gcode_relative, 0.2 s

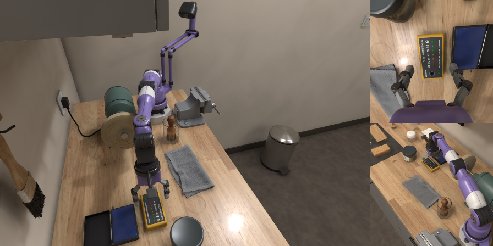R 270 -431 49, 12 -12 -99, -71 -70 0, 75. Camera 518 -733 618, -35 72 -59, 89 45 2

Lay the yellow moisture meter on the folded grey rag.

G91 G1 X3.0 Y-3.0 Z-13.2 A-0.9 B-0.9 C0.0 S75.0
